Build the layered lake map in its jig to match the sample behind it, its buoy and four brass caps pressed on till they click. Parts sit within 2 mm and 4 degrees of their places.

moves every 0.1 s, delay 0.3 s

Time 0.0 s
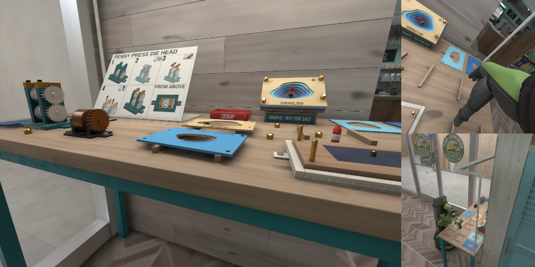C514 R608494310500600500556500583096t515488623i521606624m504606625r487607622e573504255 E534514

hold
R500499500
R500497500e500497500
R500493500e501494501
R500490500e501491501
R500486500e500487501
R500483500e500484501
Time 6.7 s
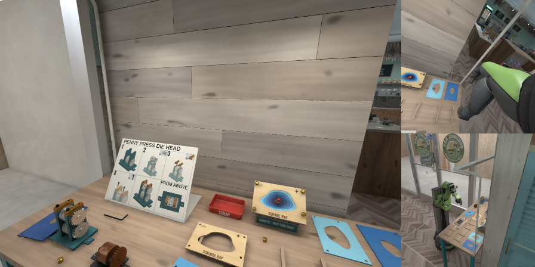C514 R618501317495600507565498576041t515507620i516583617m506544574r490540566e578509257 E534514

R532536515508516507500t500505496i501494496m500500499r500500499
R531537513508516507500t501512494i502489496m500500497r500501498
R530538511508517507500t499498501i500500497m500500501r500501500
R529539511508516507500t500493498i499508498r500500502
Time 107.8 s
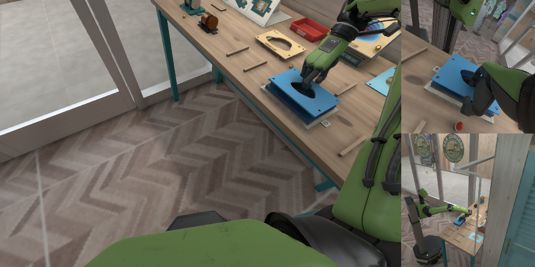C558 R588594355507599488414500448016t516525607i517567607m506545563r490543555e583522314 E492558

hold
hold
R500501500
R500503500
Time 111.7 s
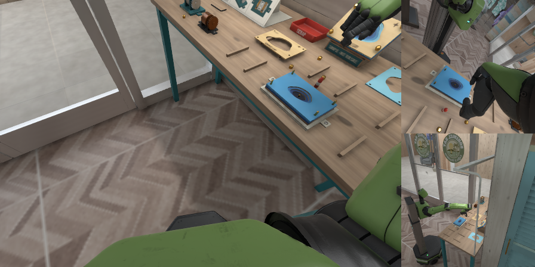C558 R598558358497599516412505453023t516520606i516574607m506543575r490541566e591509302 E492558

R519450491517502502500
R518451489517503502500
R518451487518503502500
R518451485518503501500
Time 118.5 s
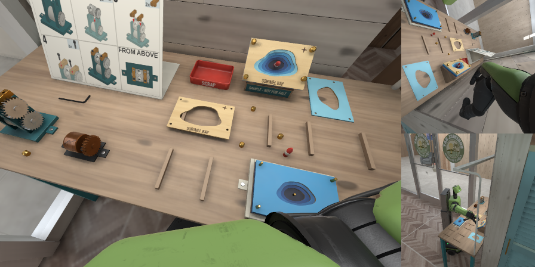C558 R619530357499586552401506487023t516520606i516574607m506543575r490541566e603505285 E492558

R495549502486508502500
R495549500486508502500
R495549497486508502500
R496548494486508502500
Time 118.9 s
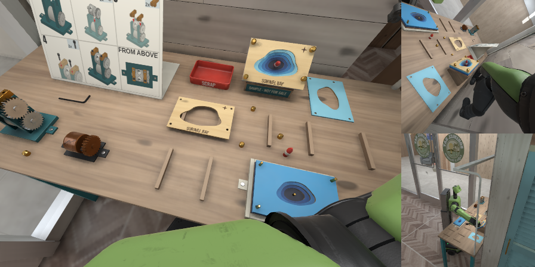C558 R617552359499595532400500498023t516520606i516574607m506543575r490541566e604511289 E492558

R498548491487508501500
R501547488487508501500
R502544486488508502500
R503533488492507501500
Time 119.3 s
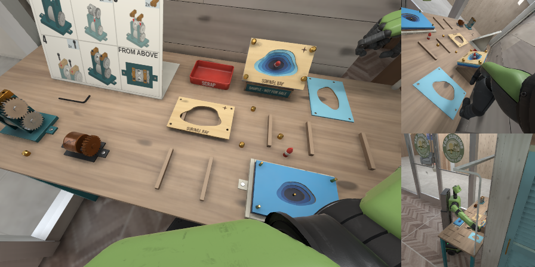C558 R616573357499599511401498510023t516520606i516574607m506543575r490541566e605518292 E492558

R502520492495504501500
R501509496498502500500
hold
hold
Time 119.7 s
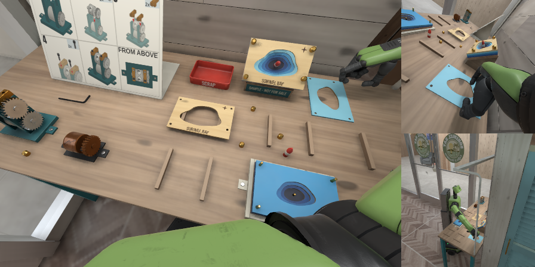C558 R616591351497600495402498522023t516520606i516574607m506543575r490541566e607524293 E492558

R500499500500500500500
hold
R499503500
R499508500
R500514499500499499500
R500518499501499498500
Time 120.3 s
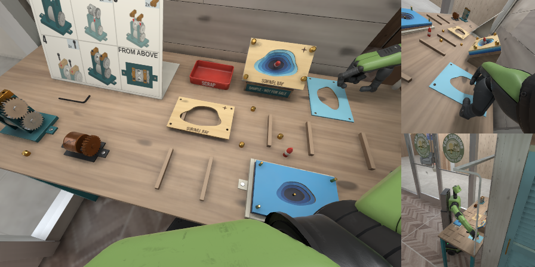C558 R617593350497600493403499524023t516520606i516574607m506543575r490541566e607525293 E492558

R500518499
R500515499501500498500
R500512499
R500509500
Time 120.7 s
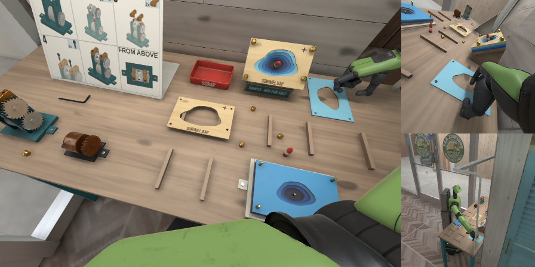C558 R616599349498600493403500523023t516520606i516574607m506543575r490541566e608527293 E492558

R500507500500500499500
R500505500
Ri500500501
hold
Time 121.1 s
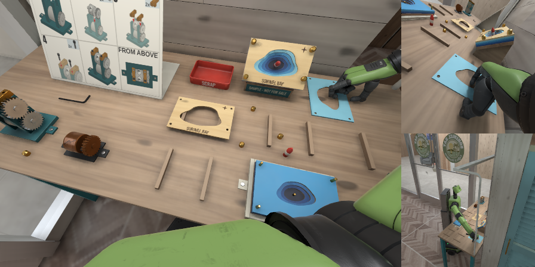C558 R617604349500600494403502523023t516520606i516574607m506543575r490541566e608528293 E492558

Rt501504500i500497501
Rt501505500i500496501
hold
Rt500503500i500496501
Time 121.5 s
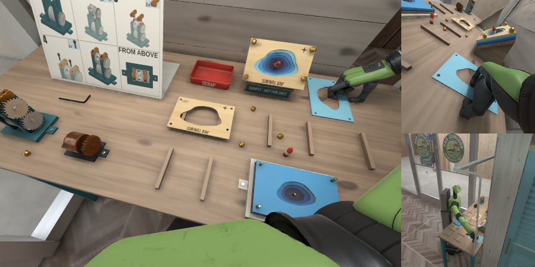C558 R617605349501600494403502523023t516520606i517573606m506543575r490541566e608528294 E492558

Ri500496501
Ri500496501
Rt500497500i500501501
Rt500501500i500498500m500500499
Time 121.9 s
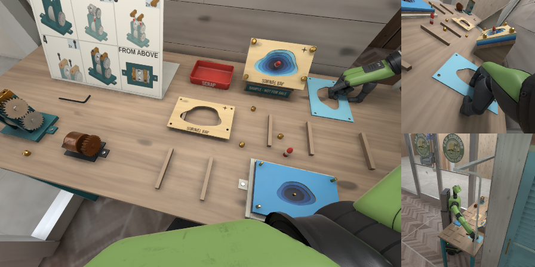C558 R617605349501600494403502523015t517526606i517569607m506543575r490541566e608528294 E492558

Rt501506498i501494498m500500497r500500497
Rt500509498i501492498
Rm500500497r500500497
R500502500500500500500i501491498m500500497r500500497
Rm500500497
Rt501508497m500500497r500500497
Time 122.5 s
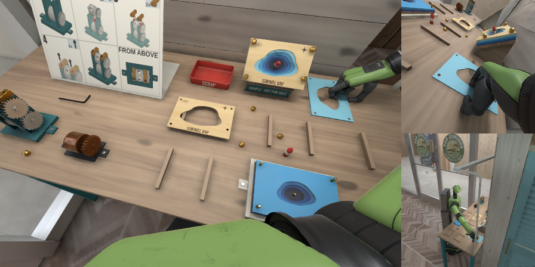C558 R617605349501600494403502523014t517526606i517568607m506543572r490541563e608528294 E492558

Rm500500497r500501497
hold
Rm500500497r500501497
hold
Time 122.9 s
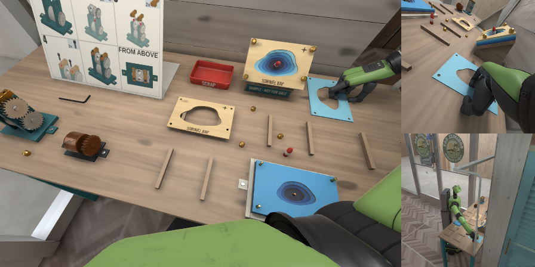C558 R616605349501600494403502523014t517526607i517567607m506543568r490541560e608528294 E492558

hold
R501502500m500501498r500501499
R501501500
R501498500
R501495500500500501500
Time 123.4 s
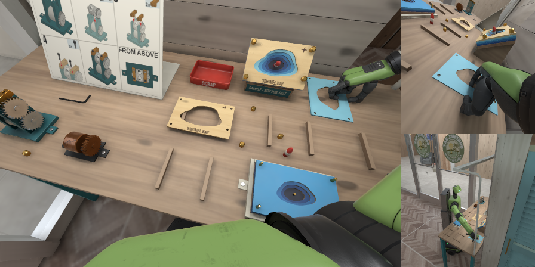C558 R616605349501600494403502523014t517526607i517567607m506543565r490542556e608528294 E492558

R500492500
R500489500499499501500
R500484500499498501500
R500481500499497501500
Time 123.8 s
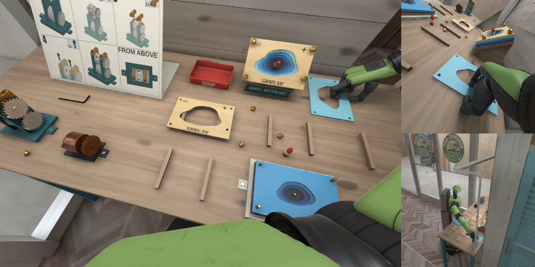C558 R617604349500600494403501523015t518526607i517567608m506544563r490543556e608528293 E492558

R499480500499497501500
R499480500499497501500
R500485500
R500491500500499501500
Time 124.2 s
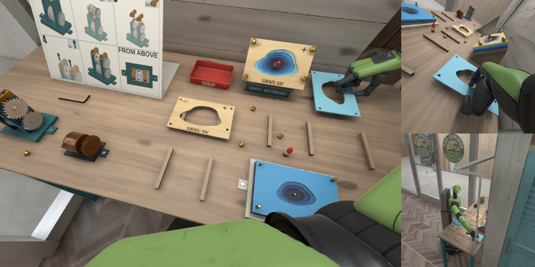C558 R617597349499600493402500520014t518526607i517567608m506544563r490543556e607527294 E492558

hold
hold
Rt500508497i502491495m500501500
hold
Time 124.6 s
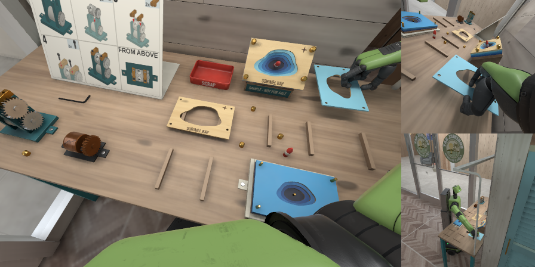C558 R617591349498600493401499517014t518526607i517567608m506544563r490543556e606525294 E492558

R499500500
R496504501499502500500
R492508502498505500500
R490510503497506500500
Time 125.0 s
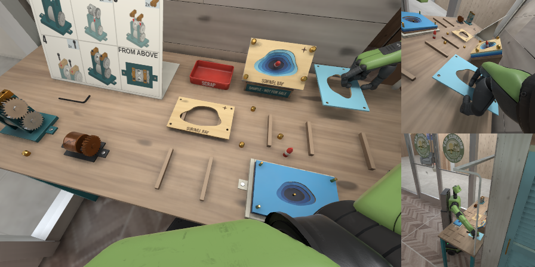C558 R617592349498600492401499517015t518526607i518567608m506545563r490543556e606525294 E492558

R491509503497506499500
R494506502498504499500
hold
hold
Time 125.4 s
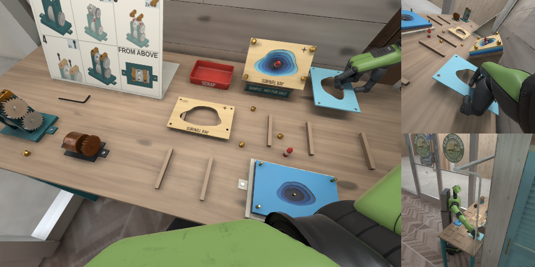C558 R613595350497599489403500524015t518526607i518567608m506545563r490543556e606525294 E492558

hold
R500498500
R500496500e500497500
R499493500e500493500
R499489499e500489500
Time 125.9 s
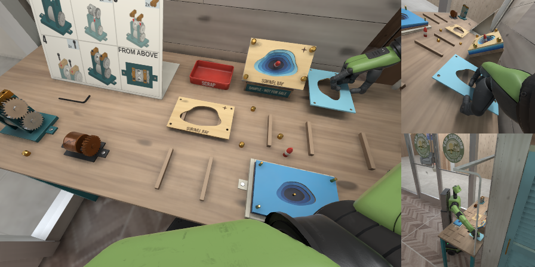C558 R612596350498599488403501526015t518526607i518567608m506545563r490543556e606525295 E492558

R499485499e500486500
R500482499e500483500
R500479500e500480500
R500476500e500478500
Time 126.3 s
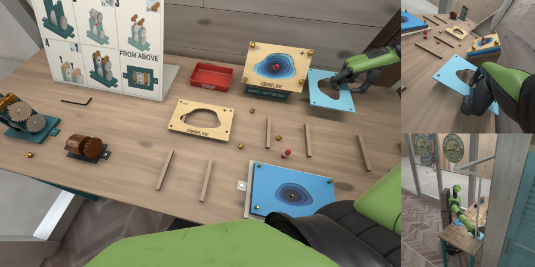C558 R612596350498599488403501526015t518526607i518567608m506545563r490543556e606526294 E492558

R499473499e500477500
R499472499e500476500
R499473500e500476500
R500475500e500477500
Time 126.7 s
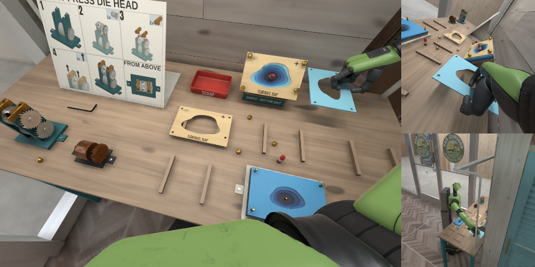C558 R613595350497599488403501526015t518526607i518567608m506545563r490543556e606526294 E492558

R500477499e500478500
R499478499t499508497e500478500
R499476499e500477500
R499475499e500477500
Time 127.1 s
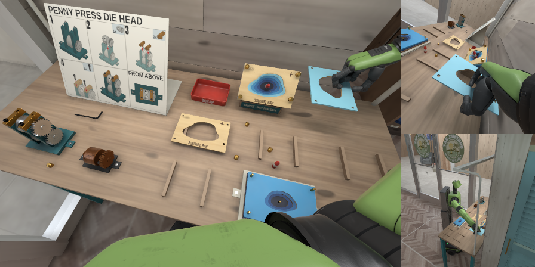C558 R613594350497599488403500526015t518526607i518567608m506545563r490543556e606526294 E492558

R499476499e500477500
R499477499e500477500
R500476499e500477500
R500477499e500478500
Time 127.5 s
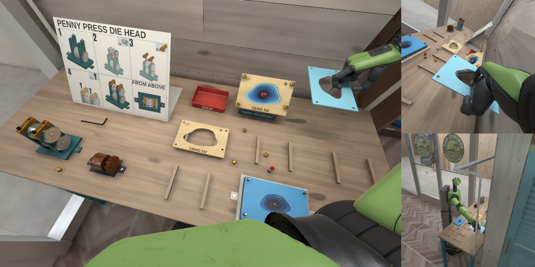C558 R612594350497599488403500526015t517526607i518567608m506545563r490543556e606526294 E492558

R499477499e500478500
R499477499e500477500
R499476500e500477500
R500476500e500477500
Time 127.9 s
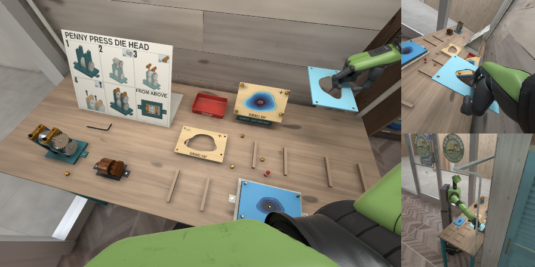C558 R612595350497599488403500526015t517526607i518567608m506545563r490543556e606526294 E492558

R500476499e500477500
R499476499e500477500
R499476499e500477500
R499477499e500477500
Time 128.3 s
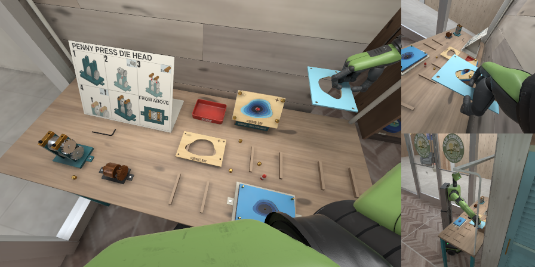C558 R613595350497599488403501526015t517526607i518567608m506545563r490543556e606526294 E492558

R500476499e500477500
R500475499e500477500
R499475500e500477500
R499476499e500477500
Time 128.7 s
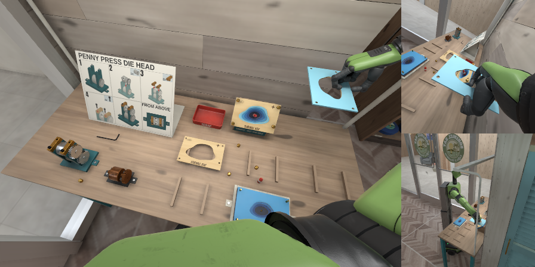C558 R612595350497599488403500526015t517526607i518567608m506545563r490543556e606526294 E492558

R499476499e500477500
R499477499e500478500
R499477499e500478500
R500477499e500477500
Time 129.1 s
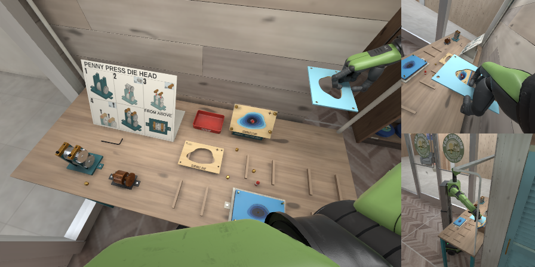C558 R612594350497599488403500526015t517526607i518567608m506545563r490543556e606526294 E492558

R500478499e500478500
R499481499e500479500
R499485500t501507498e500482500
R500489500e500488500
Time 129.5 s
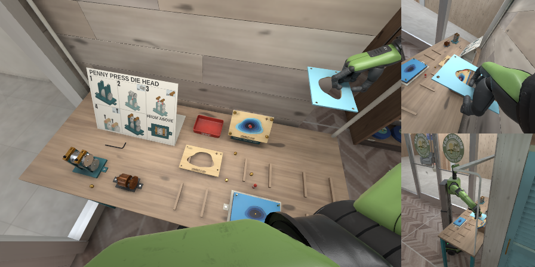C558 R613595350497599488403500526015t517526607i518567608m506545563r490543556e606526294 E492558

R500492500e500493500
hold
hold
hold
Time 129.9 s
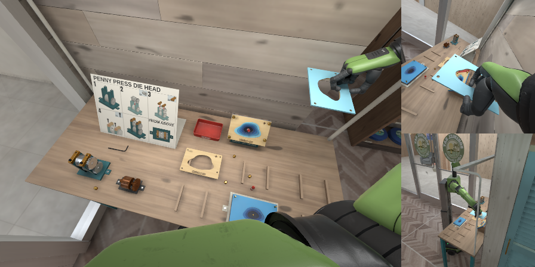C558 R613596350498599488403501526015t517526607i518567607m506545563r490543556e606525295 E492558

hold
B499500499
B492500493
B481500482
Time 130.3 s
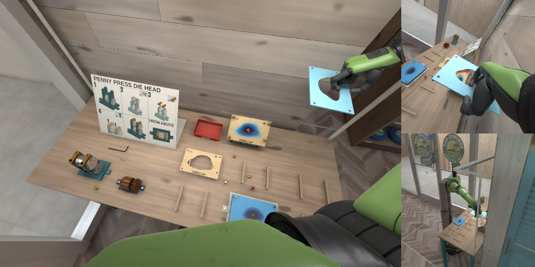C558 R612596350498599488403501526015t517526607i518567607m506545563r490543556e606525294 E492558

B469501469
R502497492 B458502458
R503497492 B448502449
B441503444
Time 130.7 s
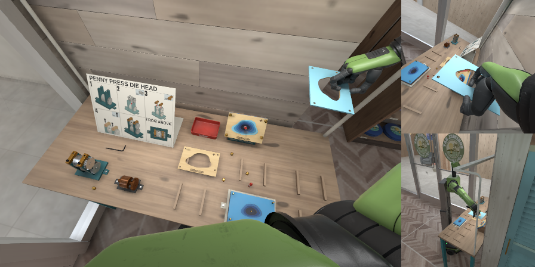C558 R613597350498599487403501526015t517526607i518567607m506545563r490543556e605525295 E492558

B437504438
B434504435
B433504437
B434504438
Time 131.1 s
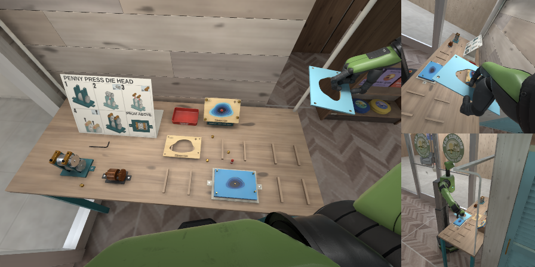C558 R613596350497599488403501526015t517526607i518567607m506545563r490543556e603525300 E492558

B439504441
R498499500 B445503448
B454502457
B464502466
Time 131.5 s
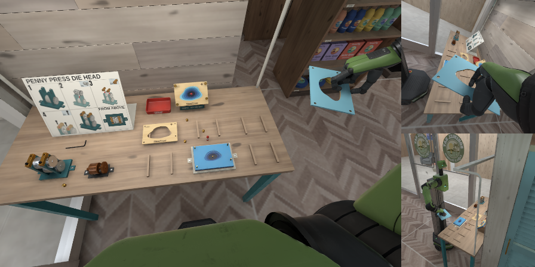C558 R613596350497599488403500526015t517526607i518567607m506545563r490543556e603525300 E492558

B475501476
B487501489
R497500505 B492501501
B486500513
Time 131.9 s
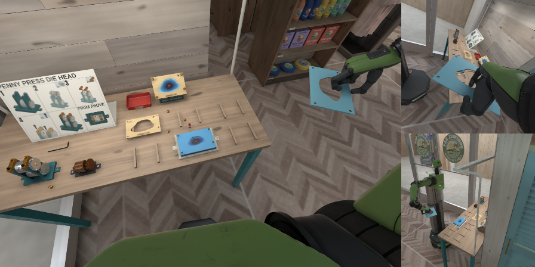C558 R613596350497599489403500526015t517526607i518567607m506545563r490543556e605525298 E492558

R498500502 B472500527
R499498495 B459499540
R499496491 B448498550
R498496494 B441497557
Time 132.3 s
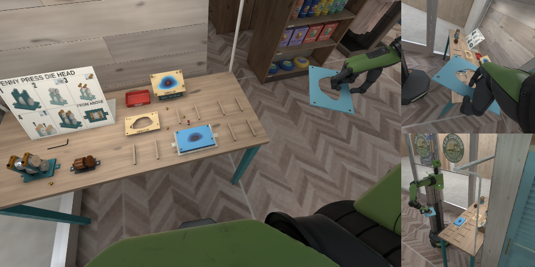C558 R612596350498599488403501526015t517526607i518567607m506545563r490543556e607525293 E492558

B437497559
B438497560
B442497557
B450497549
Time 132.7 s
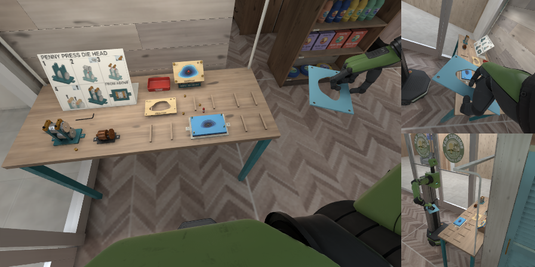C558 R612596351498599488403501526015t517526607i518567607m506545563r490543556e607525296 E492558

R500500500 B460498538
B474499524
R501502503 B489499511
R502502503 B504499509
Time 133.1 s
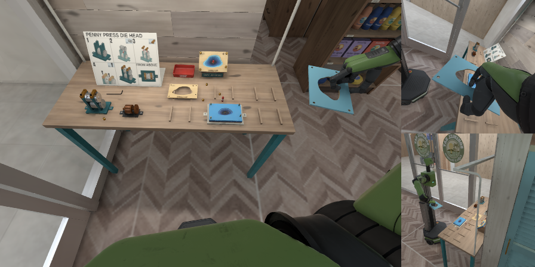C558 R612596351498599488403501526015t517526607i518567607m506545563r490543556e607525296 E492558

R501502504 B518500518
R498501504 B532500533
B544501546
B554502558
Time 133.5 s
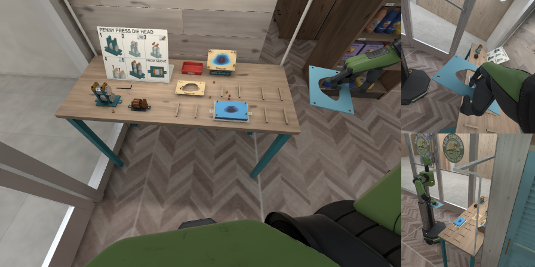C557 R612596351497599488403500526015t517526607i518567607m506545563r490543556e606525294 E492558

R496500505 B560503567
R497500503 B563503570
B563504569
B559503565
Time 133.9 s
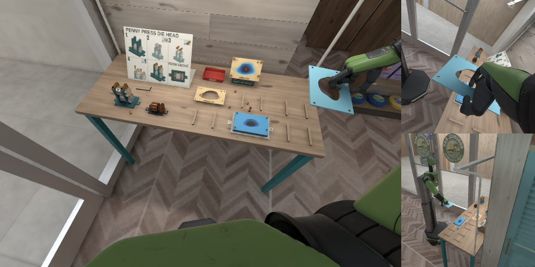C558 R612596350497599488403500526015t517526607i518567607m506545563r490543556e608525289 E492558

B552503557
B542502547
B531501534
R501498495 B517500517
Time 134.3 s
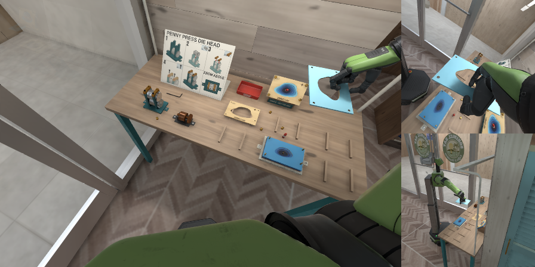C558 R612596350498599488403501526015t517526607i518567607m506545563r490543556e608525289 E492558

R502498494
R503498493
hold
hold
